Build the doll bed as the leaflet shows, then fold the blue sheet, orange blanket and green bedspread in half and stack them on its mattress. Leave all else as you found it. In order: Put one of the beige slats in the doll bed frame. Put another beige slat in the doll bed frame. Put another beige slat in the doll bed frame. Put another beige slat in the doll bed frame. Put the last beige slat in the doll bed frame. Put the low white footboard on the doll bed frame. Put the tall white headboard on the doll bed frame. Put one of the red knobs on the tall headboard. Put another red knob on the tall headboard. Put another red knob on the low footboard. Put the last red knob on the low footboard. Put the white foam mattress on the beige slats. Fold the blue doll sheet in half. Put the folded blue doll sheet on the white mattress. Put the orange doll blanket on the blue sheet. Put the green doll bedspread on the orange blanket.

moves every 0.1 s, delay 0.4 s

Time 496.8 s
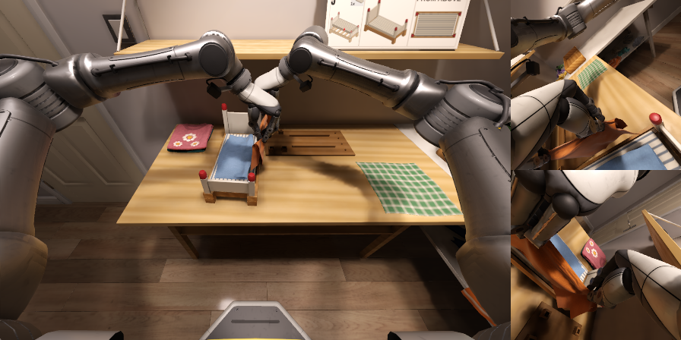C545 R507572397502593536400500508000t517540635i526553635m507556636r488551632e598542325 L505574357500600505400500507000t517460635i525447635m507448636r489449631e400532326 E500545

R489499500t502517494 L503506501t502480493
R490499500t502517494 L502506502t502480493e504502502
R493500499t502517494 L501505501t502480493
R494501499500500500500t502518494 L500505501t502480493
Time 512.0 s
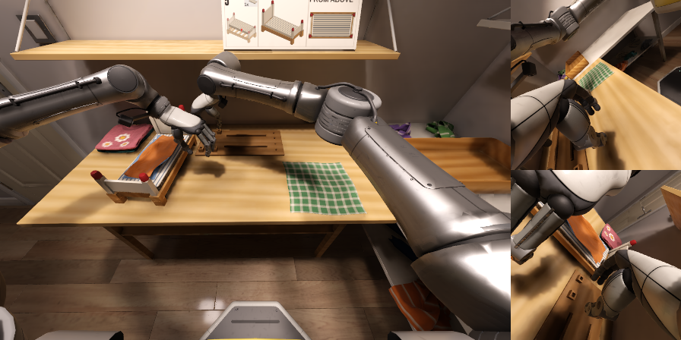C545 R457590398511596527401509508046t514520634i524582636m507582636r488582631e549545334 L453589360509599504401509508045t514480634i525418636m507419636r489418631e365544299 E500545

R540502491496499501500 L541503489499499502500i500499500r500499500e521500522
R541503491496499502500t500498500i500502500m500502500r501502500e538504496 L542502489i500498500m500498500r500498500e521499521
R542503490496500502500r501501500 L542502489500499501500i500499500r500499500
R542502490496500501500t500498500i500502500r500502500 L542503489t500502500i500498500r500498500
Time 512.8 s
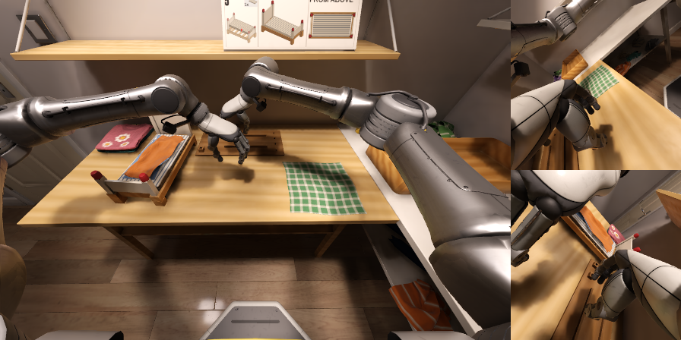C545 R486592391506598519400505506051t513518634i525584636m507585636r489585631e581550332 L484592352505600503400505505050t513482634i525416635m507416636r489415631e380545315 E500545

R541502490496499501500t500499500i500501500r500501500e529503487 L542503489i500499500r500499500
R541503491496499501500t500498500i500502500m499502500r500502500e527501487 L541502489t500502500i500498500m500498500r500498500
R540503491496499501500r500501500e526501486 L540503489500499501500i500499500r500499500
R540503490496499501500t500498500i500502500m500502500r500502500 L541503489t500502500i500498500m500498500r500498500
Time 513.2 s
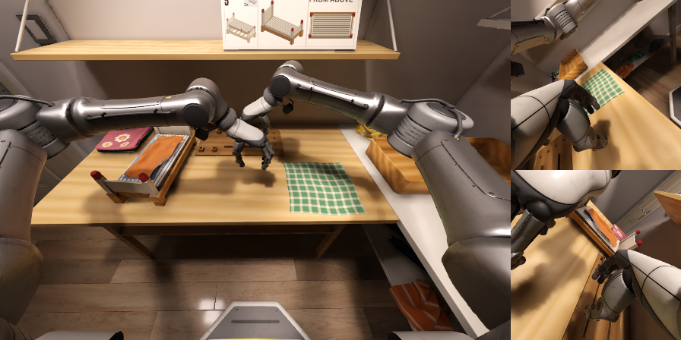C545 R503593387504599514400503504054t513516634i525586636m507586636r489587631e596552326 L502593348504600502400503504054t513484634i525414635m507414636r488414631e394544324 E500545

R540502491497499501500i500501500r500501500 L541502489500499501500r500499500
R539504491497500501500i500501500m500502500r500501500 L539504489t500502500i500498500r500498500
R536505492496500500500t500499500i500501500r500501500 L537505491500499500500
R532507493497499500500 L533508492m500499500
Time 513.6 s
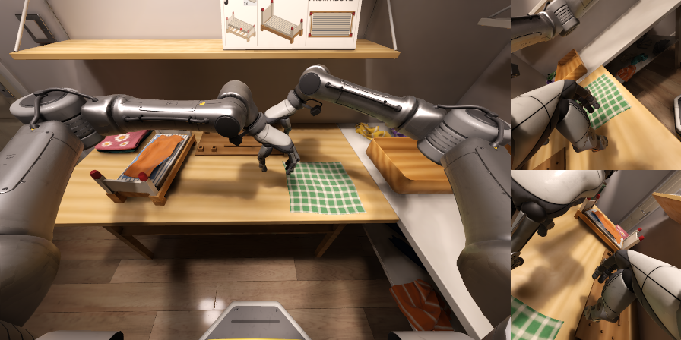C545 R521595383502600509400502502058t513514634i525588636m506588636r489588631e609552319 L520595343501600501400501503057t513486634i525413635m507412636r488412631e410544331 E500545

R528510494498499500500 L529511493
R525513494498500500500 L526513494
R524515495e510505490 L523514494
R524515495499500499500e510503490 L523515495
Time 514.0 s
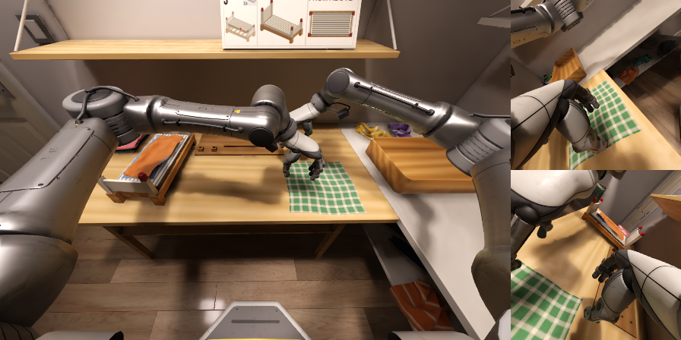C545 R538597379500600504400500502060t512513634i525589636m506589636r489590631e619554312 L537597339500600500400500501060t512488634i525411635m507411636r488410631e426547335 E500545

R523514495499500499500 L523515495
R522515495 L521515494500500500500
R520512496499500500500 L520512495
R515510497 L515510496
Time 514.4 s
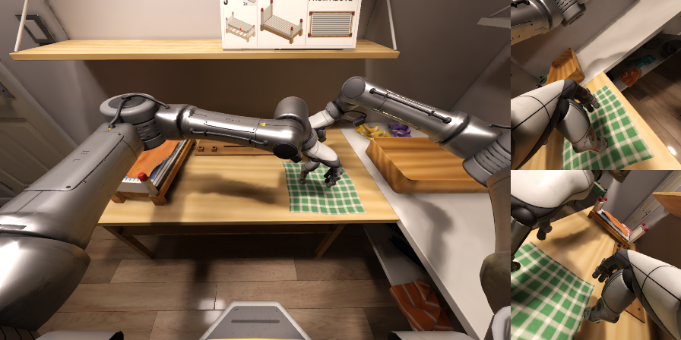C545 R549605377500600502400500501061t512513634i525589636m506590636r489590631e625557306 L549604337500600500400500501061t512488634i525411635m507410636r488410631e437552336 E500545

R510506498 L510507497
R504503498 L504503498
L500500499
hold
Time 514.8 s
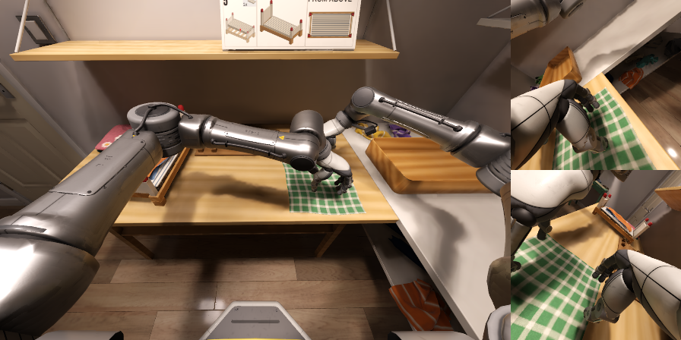C545 R559610375500600501400500501061t512513634i525589636m506590636r489590631e628559302 L558610335499600500400499501061t512488634i525411635m507410636r488410631e446556336 E500545

R499498499
hold
hold
R498499499
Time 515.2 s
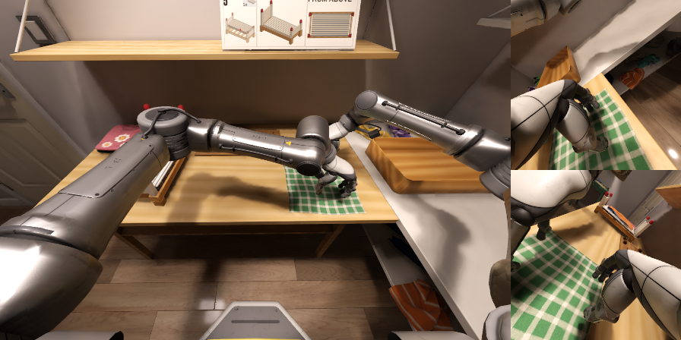C545 R561612375500600501400500501061t512513634i525589636m506590636r489590631e628559301 L560612335500600500400500501061t512488634i525411635m507410636r488410631e447557336 E500545

L498498499
R498498499
hold
hold
hold
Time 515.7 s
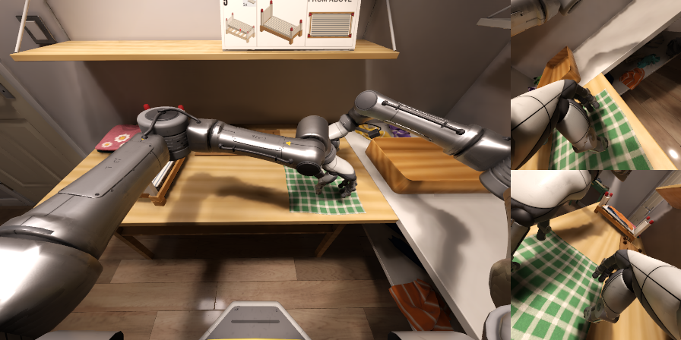C545 R561612375500600501400500501061t512513634i525589636m506590636r489590631e628559302 L560612335500600500400500501061t512488634i525411635m507410636r488410631e447557336 E500545

R499500499 L499501499
R499503499 L499503499
R499505499 L499504499
R499505499 L499505499
R499504499 L498505499
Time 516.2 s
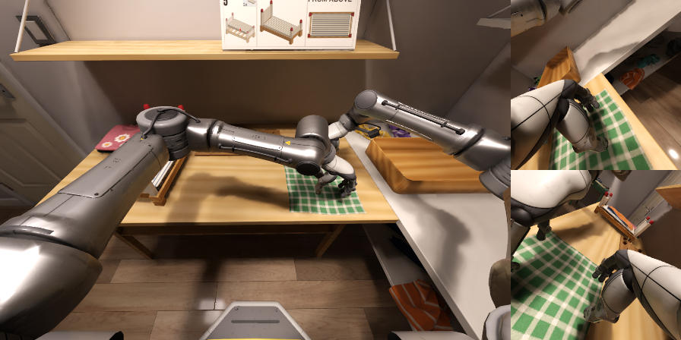C545 R561612375500600501400500501061t512513634i525589636m506590636r489590631e628559302 L560612335500600500400500501061t512488634i525411635m507410636r488410631e447557336 E500545

R499504499 L498504499
R498504498 L499504498
R498505498 L499505498
R499505499 L499505499
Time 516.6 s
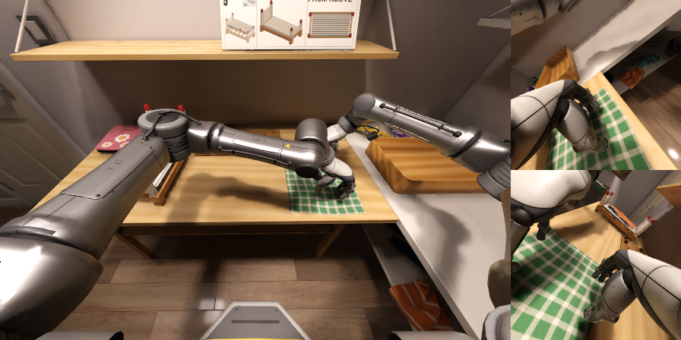C545 R560614375500600501400500501061t512513634i525589636m506590636r489590631e628561302 L560614335500600500400500501061t512488634i525411635m507410636r488410631e447559335 E500545

R499505499 L498505499
R499504499 L498505499
R499504499 L499505499e502500500
R498504499 L499504499e502500500
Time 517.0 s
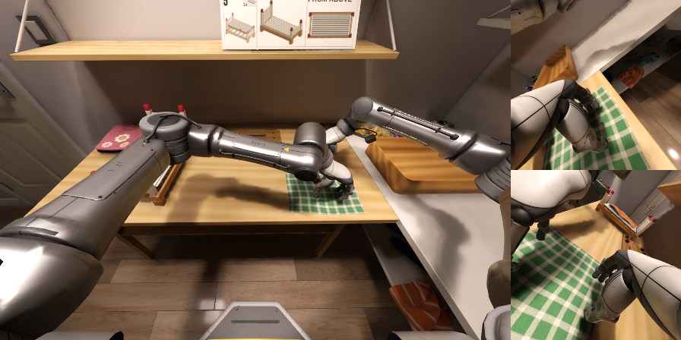C545 R560617375500600501400500501061t512513634i525589636m506590636r489590631e628562302 L560617335500600500400500501061t512488634i525411635m507410636r488410631e447560335 E500545

R498505499 L499504499
R499504499 L499504499
R499503499 L499503499
R499502499 L499502499
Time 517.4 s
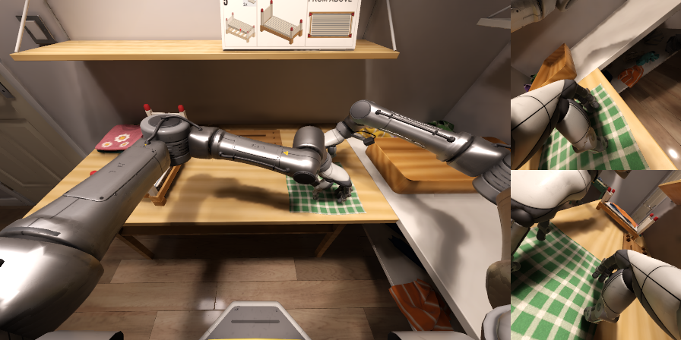C545 R560619375500600501400500501061t512513634i525589636m506590636r489590631e628563302 L560619334500600500400500501061t512488634i525411635m507410636r488410631e447561335 E500545

R499501499 L499502499
R499500499
hold
hold
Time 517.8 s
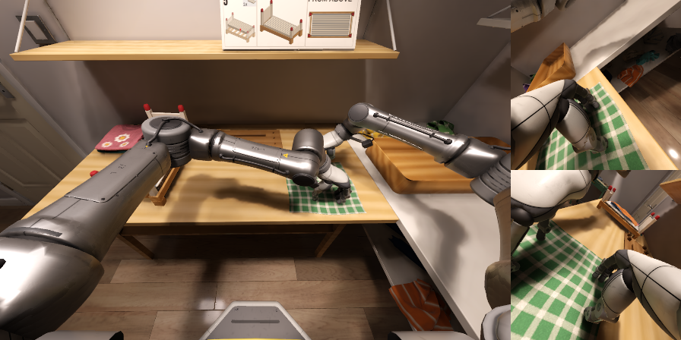C545 R560621375500600501400500501061t512513634i525589636m506590636r489590631e628564302 L560621334500600500400500501061t512488634i525411635m507410636r488410631e447562335 E500545

hold
R500500499 L499501499
R500502499 L499502499
R499503499 L499503499
R499502499 L499503499
R499503499499500500500 L498504499
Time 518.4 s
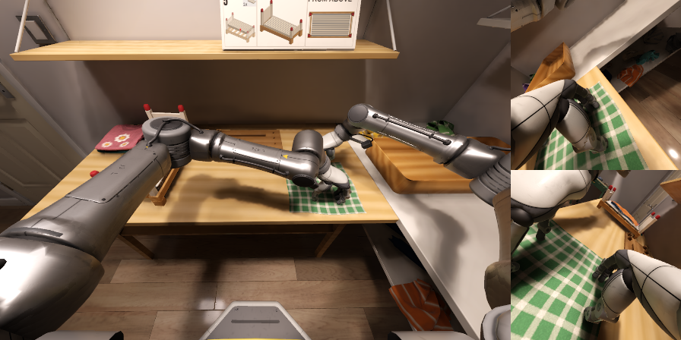C545 R560622375500600501400500501061t512513634i525589636m506590636r489590631e628564302 L560622335500600500400500501061t512488634i525411635m507410636r488410631e447563335 E500545

Lm500499500
L499503499
Rt500502500i500499500m500499500r500499500 Lt500499500i500501500m500501500r500501500
Rt501505500i500496500m500495500r500495500 Lt501495500i500505500m500505500r500505500
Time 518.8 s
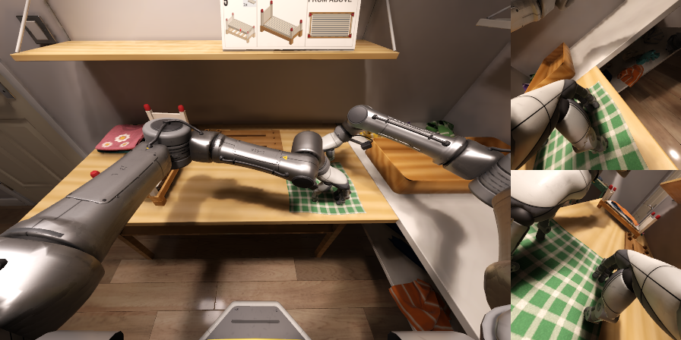C545 R560622375499600501400499501060t512513634i525589636m506589635r489590631e628565302 L560622335501600500400501501061t512488634i525411635m507411635r488410631e447564335 E500545

Ri500495500
Rt501505500r500495500 L498502499i500505500r500505500
Rt501505500i500495500m500495500r500495500 Lt501495500i500505500m500505500r500505500
R500502499i500495500r500495500 L499502500t501496500i500505500r500505500
Rt501505500i500495500m500496500r500495500 Lt501496500i500505500m500504500r500505500
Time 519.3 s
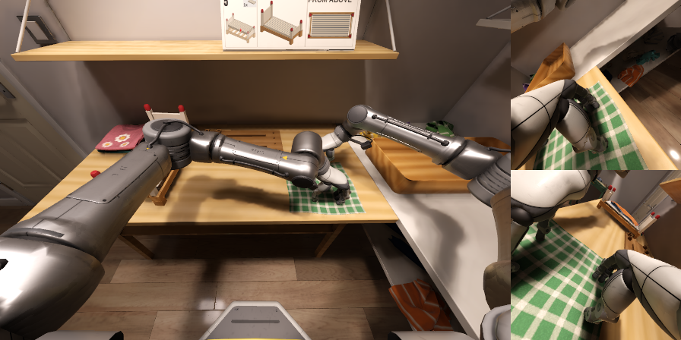C545 R560622375499600500400499501058t512513634i525588636m506587635r489587631e627565302 L560622335501600500400501501059t512487634i525412635m507413635r488413631e447564335 E500545

Ri500495500m500496500r500495500 L499503499t501496500i500505500m500504500r500505500
Rt501504500i500495500m500496500r500495500 Lt501496500i500505500m500504500r500505500
Rt501504500i500494499m500496500r500495500 Lt501495500i500505500m500504500r500505500
Rt501504500i500494499m500496500r500495500 Li500505500m500504500r500505500
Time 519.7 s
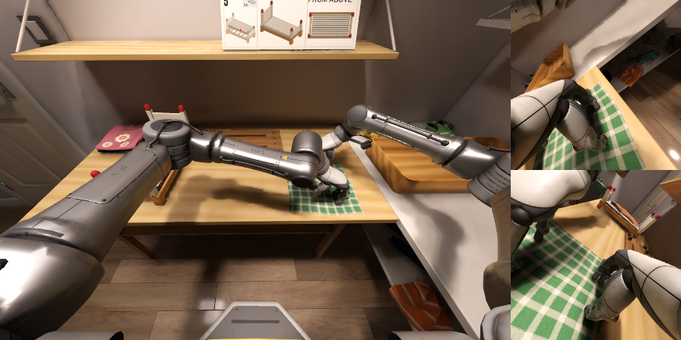C545 R560622375499600500400499501049t513517634i525584636m506581635r489581631e627565302 L560622335500600500400500501050t513483634i525416635m507418635r488419631e447563335 E500545

Rt501504500i500495500m500496500r500495500 L499502499t501495500i500505500m500504500r500505500
Rt501504500i500497500m500496500r500495500 Lt501495500i500505500m500504500r500505500
Rt501505500i500497500m500496500r500495500 Lt501495500i500505500m500504500r500505500
Ri500496500m500496500r500495500 L498503500t501495500i500505500m500504500r500505500
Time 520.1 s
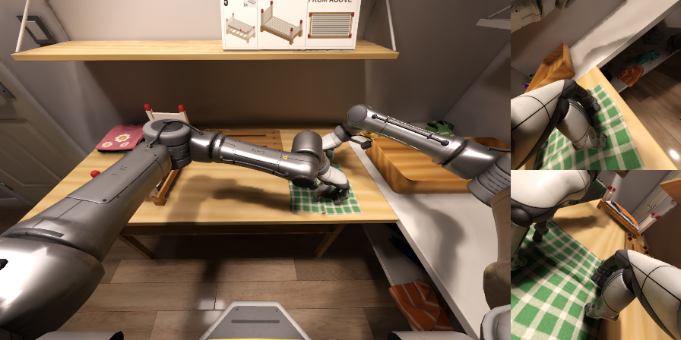C545 R560622375499600500400499501041t514520634i525578635m506577635r489575631e627565302 L560622335500600500400500501044t513481634i525420635m506422635r489425631e447563335 E500545

Rt501505500m500496500r500495500 Lt501494500i500505500m500504500r500505500
Ri500496500m500496500r500495500 Lt501494500i500505500m500504500r500505500
R500503499t501505500i500496500m500496500r500495500 Lt501494500i500505500m500504500r500505500
Rt501505500i500496500m500496500r500495500 L499502499t501493500i500505500m500504500r500505500
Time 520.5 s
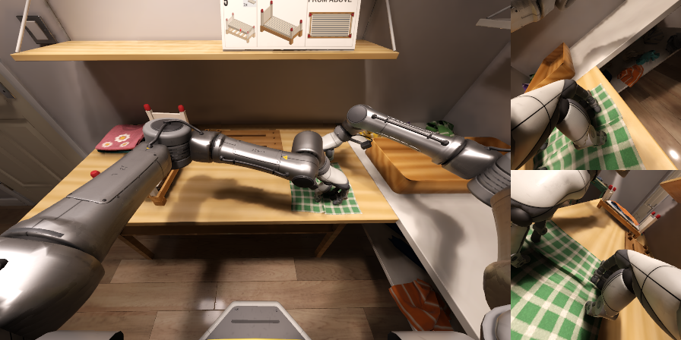C545 R560622375500600500400500501034t514522634i525574635m506572635r489569631e627565302 L560622335500600500400500501035t514478634i525424635m506427635r489431631e447563335 E500545

Rt501505500i500496500m500496500r500495500 Lt501492499i500505500m500504500r500505500
R499502499500500500500t501506500i500496500m500496500r500495500 L499503499t501492499i500505500m500504500r500505500
Rt501506500i500496500m500495500r500495500 Lt501493500i500505500m500504501r500505500
Rt501506500i500496500m500496500r500495500 Lt501495500i500505500m500504500r500505500
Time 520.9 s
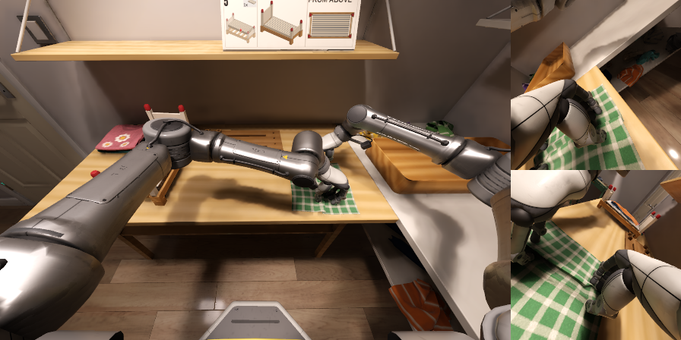C545 R560622375500600500400500501027t514525634i525570635m506567635r489563631e628565302 L560622335500600500400500501027t514475635i525430635m506432635r489437631e447563335 E500545

Rt501506500i500496500m500495500r500494500 Lt501496500i500505500m500505500r500505500
Rt501506500i500496500m500495500 Lt501494500i500505500m500506500r500505500
Rt501507500i500495500m500495500 Lt501494500i500505500
Rt501507500i500495500m500495500 Lt501493500i500505500m500505500
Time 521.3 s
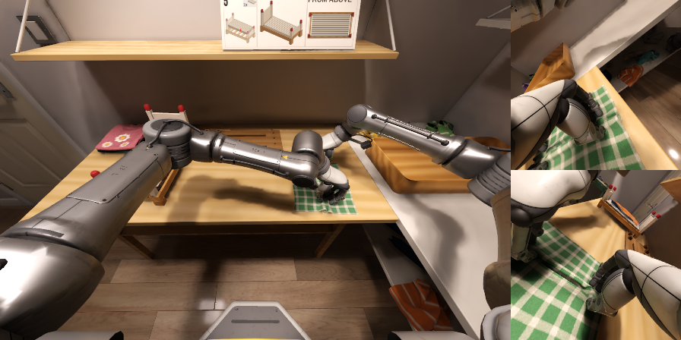C545 R560622375500600500400500501018t515529634i525565635m506562635r489557632e627565302 L560622335500600500400500501014t516467634i525436635m506437636r489443631e447563335 E500545

Rt501507500i500495500m500495500 Lt501492500i500506500m500506500
Rt501508500i500495500m500495500 L500503499t502491499i500506499
R499502499t501509499i500494499 L500502499t502489499i500506499
Rt501504499i500493499 Lt502488499m500503499
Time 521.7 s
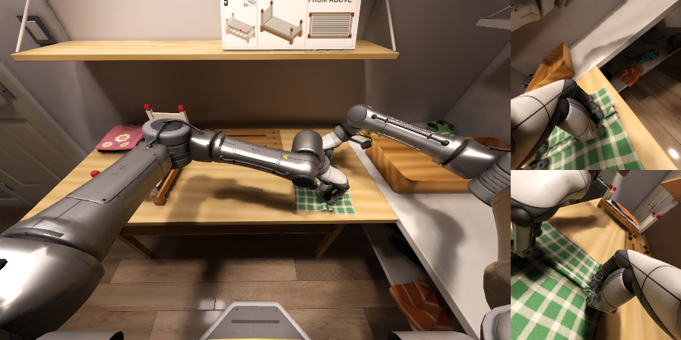C545 R560622375500600500400500501008t516534635i525560635m506556635r489552632e628565302 L560622335500600500400500501006t516465635i525441636m506443636r489448632e447563335 E500545

Rt502510497i499495498m500497498 Lt502488497i499502499m500504498
R500502499t502515496i498494498m500495498 Lt502483495i498506498m500506497
Rt502516496i498494498m500495498 Lt502483495m499506497
Rt502515496 L499502499t502482495
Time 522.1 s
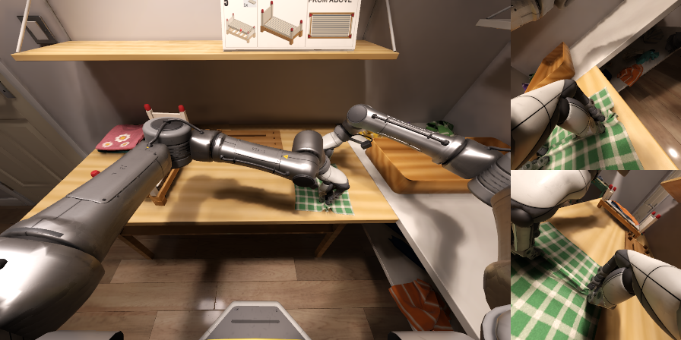C545 R560622375500600500400500501002t516537636i525556636m506553637r489551632e627565302 L560622335499600500400499501000t516463637i525448635m507446637r489449631e447563336 E500545

Rt502514496 Lt502483495
Rt502514496 Lt502483495
Rt502514496 Lt502483495
Rt502514496 Lt502483495
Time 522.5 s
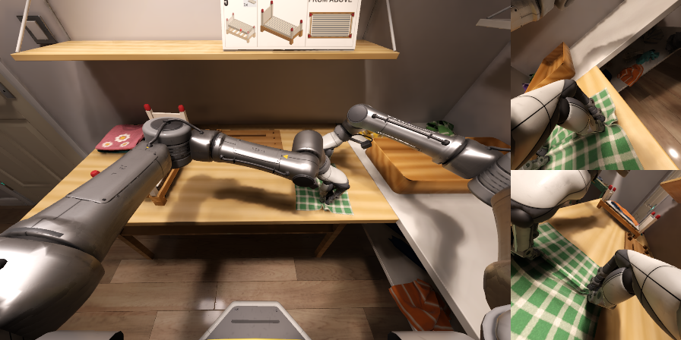C545 R560622375500600500400500501000t516538636i525556636m507554637r489551632e628565302 L560622335500600500400500501000t516462637i525448635m507446637r489449631e447563335 E500545

Rt502514496 Lt502483495
Rt502514496 Lt502483495
Rt502514496 L499503499t502483495
Rt502514496 Lt502483495
Rt502514496 Lt502483495
Rt502514496 L500502498t502483495
Rt502514496 Lt502483495
Rt502514496 L499502499t502483495
R500502499t502514496 L499503499t502483495
Rt502514496 Lt502483495
Rt502514496 Lt502483495
Rt502514496 Lt502483495
Rt502514496 Lt502483495
Rt502514496 Lt502483495
Rt502514496 Lt502483495
Rt502514496 Lt502483495
Rt502514496 Lt502483495
Rt502514496 Lt502483495
Rt502516495i498493497m499494497 Lt502482494i498507497m500506497
Rt502519493i498491496m499493496 Lt503478492i497509496m500507496
Rt502520493 L499502499t503477492
R500501499t502520493 Lt503477492
R500500499t502519494 L499501499t503477493
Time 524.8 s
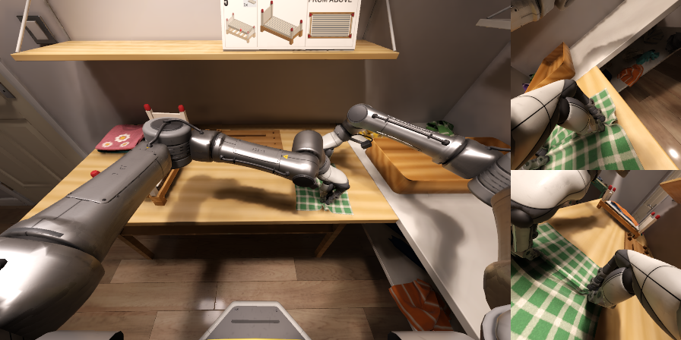C545 R560622375500600500400500501000t516538636i525555636m507554637r489551632e628565302 L560622335500600500400500501000t516461636i526448635m506446637r489449632e447563335 E500545

R500499499t502519494 L499499499t503478493
R500497499t502519494 L499498498t503478493
R500495499t502519494 L499496498t503478493
R499493499t502519493 L499493499t503478493
R499491499t502519493 L499491499t503478493
R499489499t502519494 L499489498t503478493
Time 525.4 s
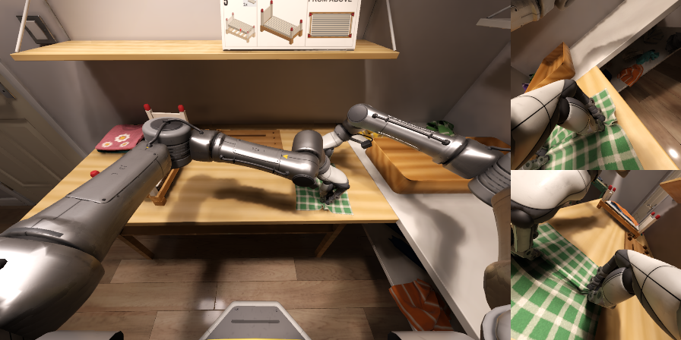C545 R560621375500600500400500501000t517539635i526555636m507555637r489551632e628564302 L560622335500600500400500501000t517460636i526447635m507446636r489449631e447563335 E500545

R499487499t502519494 L500487498t503478492
R499486499t502519494 L500486499t503478492
R499484499t502519494 L499485499t503478493
R499483499t502519494 L498484499t503478493
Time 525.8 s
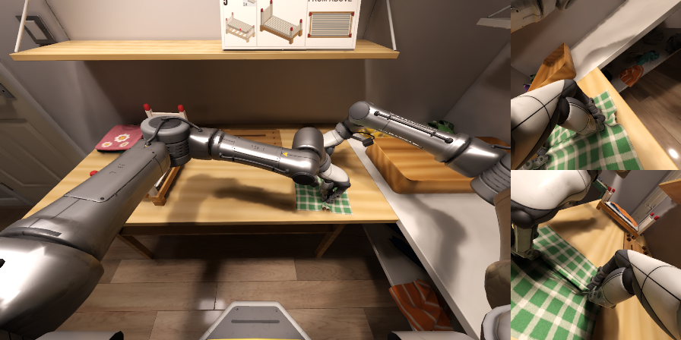C545 R560619374500600500400500501000t517539635i526555636m507555637r489551632e628563302 L559619335500600500400500501000t517460636i526447635m507446636r489449631e446561335 E500545

R499482499t502519494 L499482499t503478493
R499482499t502519494 L499481499t503479493
R499480500t502519494 L499481499t503479493
R499479499t502519494 L499480499t503479493
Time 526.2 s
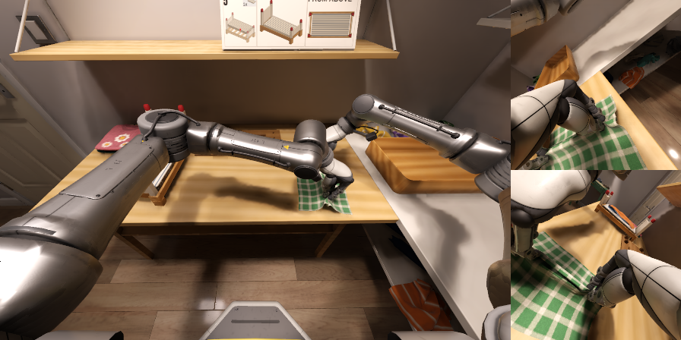C545 R560612374500600500400500501000t517540635i526555636m507555637r489551632e628560302 L559613335500600500400500501000t517460636i526447635m507446636r489449631e446557336 E500545

R499479499t502519494e498489503 L499479498t503479493
R499479499t502519494 L499479498t503479493
R499480499t502519494i497490497 L499480499t503479493
R499481499t502519494 L499481499t503479493
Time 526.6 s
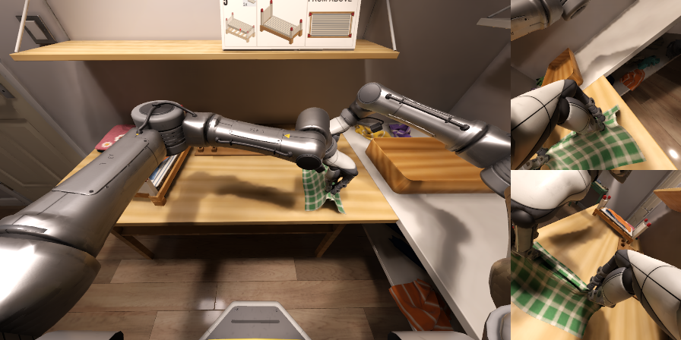C545 R560604374500600500400500501000t517540636i526556636m507555637r489551632e628557302 L559605335500600500400500501000t517460636i526447635m507446636r489449631e446551336 E500545

R500483500t502519493 L499483499t503479493
R500485499t502520493i497490496 L499485499t503479493
R499490499t502520493i497490496 L499491499t503479493
Rt502520493 Lt503479493
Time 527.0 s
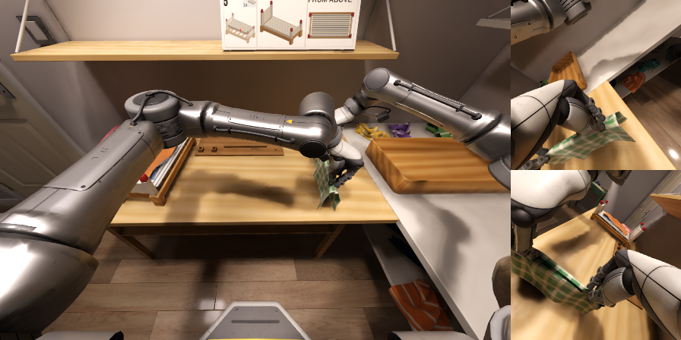C545 R560596374500600500400500501000t517540636i526556636m507555637r489551632e628552302 L559596334500600500400500501000t517460636i526447635m507446636r489449631e446546336 E500545

Rt502520493 Lt503479493
Rt502520493 Lt503479493
Rt502520493 Lt503479493
Rt502520493 Lt503479493
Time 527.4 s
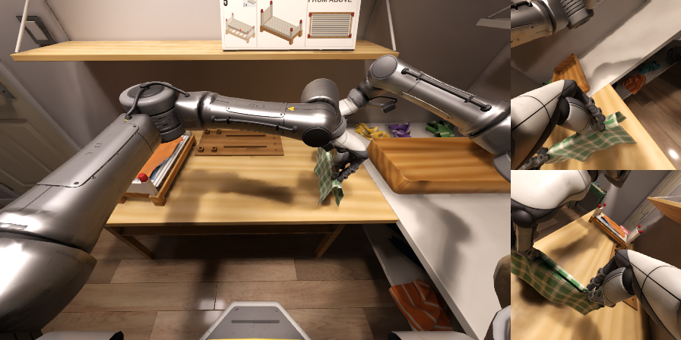C545 R560591374500600500400500501000t517540636i526555636m507555637r489551632e628551303 L559591335500600500400500501000t517460636i526447635m507446636r489449631e446544336 E500545

Rt502520493 Lt503479493
Rt502520493 Lt503479493
Rt502520493 Lt503479493
Rt502520493 Lt503479493
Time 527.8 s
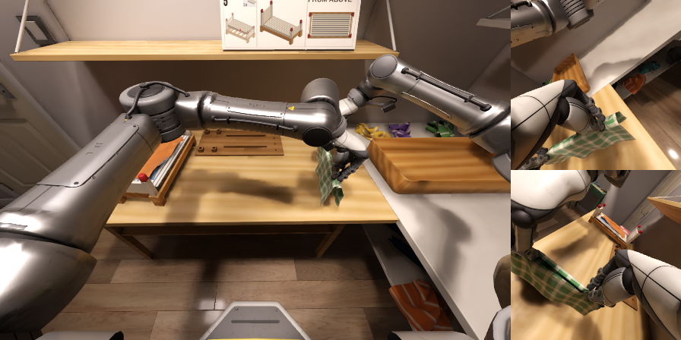C545 R560591374500600500400500501000t517540636i526555636m507555637r489551632e628551303 L559592335500600500400500501000t517460636i526447635m507446636r489449631e446544336 E500545

Rt502520493 Lt503479493
Rt502520493 Lt503479493
Rt502520493 Lt503479493
Rt502520493 Lt503479493
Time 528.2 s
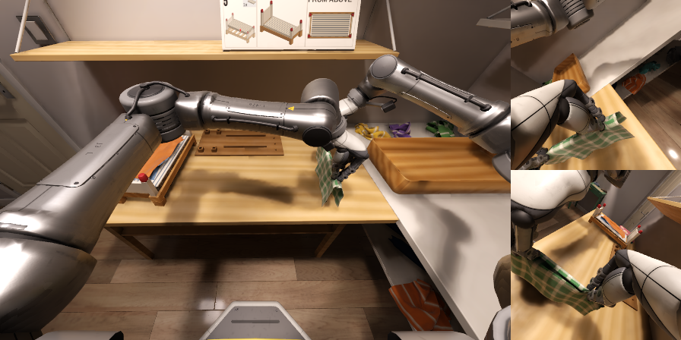C545 R560591374500600500400500501000t517540636i526555636m507555637r489551632e628551303 L559592335500600500400500501000t517460636i526447635m507446636r489449631e446544336 E500545

Rt502520493 Lt503479493
R498498499t502520493 L498498499t503479493
R496497500501500500500t502520493 L496497500t503479493
R493496501t502520493 L493496500t503479493e494496500
R490495501502500500500t502520493 L490496501t503479493
R488494502503500500500t502520493 L488494502t503479493
R486493502503501500500t502520493 L486493502t503479493
R484492503503501500500t502520493 L484492503t503479493
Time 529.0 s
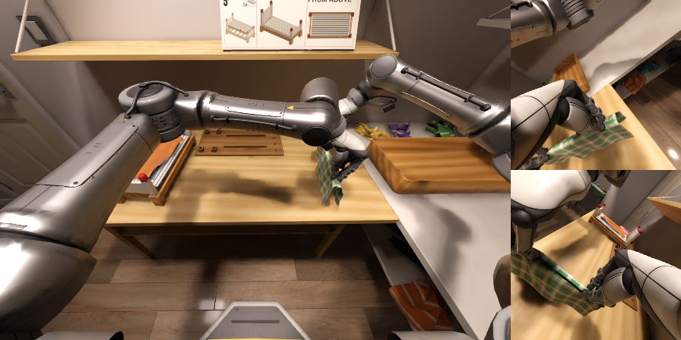C545 R559591375500600501400500501000t517540636i526555636m507555637r489551632e627551303 L558591335500600500400500501000t517460636i526447635m507446636r489449631e445543336 E500545

R483492503503500500500t502520493 L483492503501501500500t503479493
R483492503503500500500t502520493 L482492503t503479493
R484492503503500500500t502520493e492497507 L482492504t503479493
R483492503504500500500t502520493e492495508 L483492503t503479493
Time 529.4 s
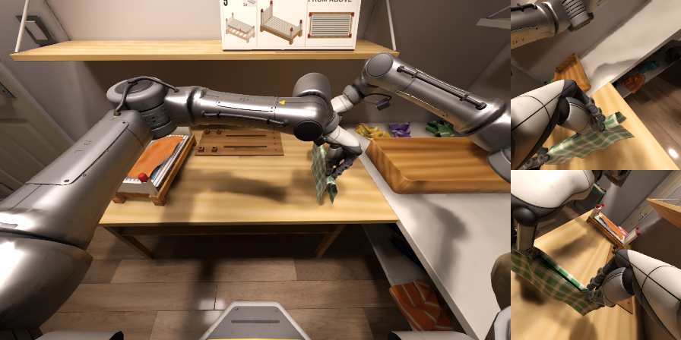C545 R554588376500600504400500502000t517540636i526555636m507555637r489551632e626550305 L553589336500600500400500501000t517460636i526447635m507446636r489449631e439541336 E500545

R483491503504500500500t502520493 L483491503t503479493
R483491503503501500500t502520493 L483491504t503479493
R483492503503501500500t502520493 L483493503t503479493
R482492503504500500500t502520493 L482492503t503479493
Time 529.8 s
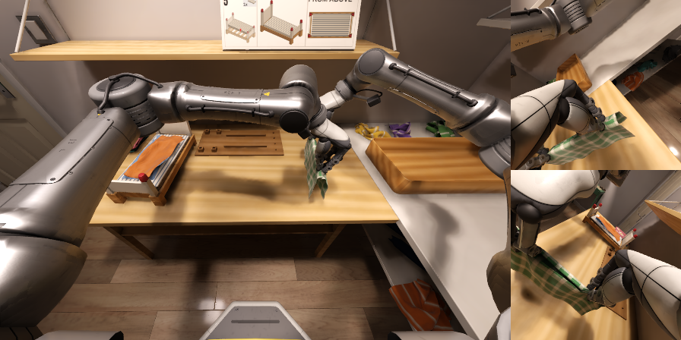C545 R547585378500600509400500502000t517540636i526555636m507555637r489551632e623548308 L546585339500600501400500502000t517460636i526447635m507446636r489449631e432539335 E500545

R482493503504500500500t502520493 L481492503501501500500t503479493
R481493504503500500500t502520493 L480492504t503479493
R479493504503500500500t502520493 L479493504t503479493
R477494505503501500500t502520493 L476494505t503479493
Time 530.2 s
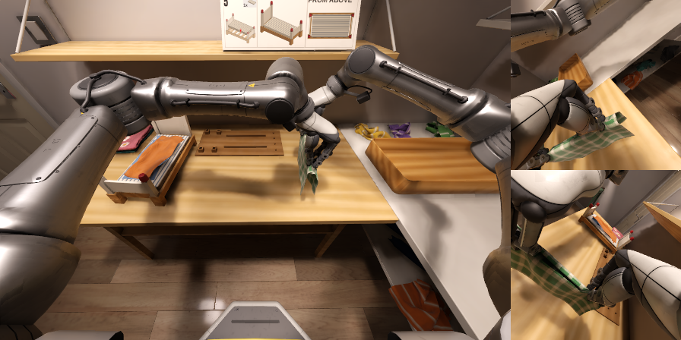C545 R540582380500599513400500503000t517540636i526555636m507555637r489551632e620547311 L539583341500600501400500502000t517460636i526447635m507446636r489449631e425539335 E500545

R475495505503501500500t502520493 L474494506t503479493
R473495505t502520493 L473495505500501500500t503479493e477498493
R472495505502500500500t502520493 L472496505t503479493
R472495505503500500500t502520493 L471495506t503479493
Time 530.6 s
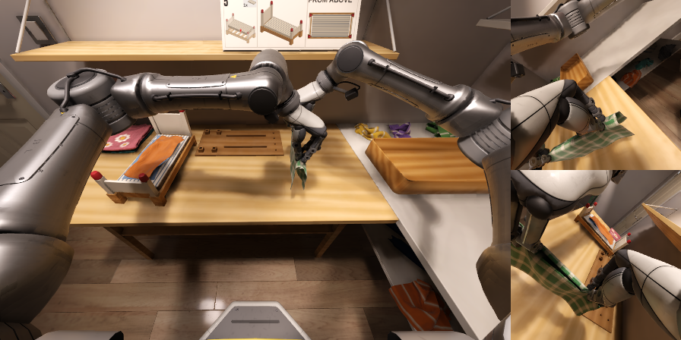C545 R531580383500598518400500503000t517540636i526555636m507555637r489551632e615547315 L530580343500600502400500503000t517460636i526447635m507446636r489449631e417538333 E500545

R472495505503501500500t502520493e481495511 L472495506t503479493
R472495505503501500500t502520493 L472496506t503479493
R472495505503500500500t502520493 L472496506501501500500t503479493
R473496506503500500500t502520493 L472495506t503479493
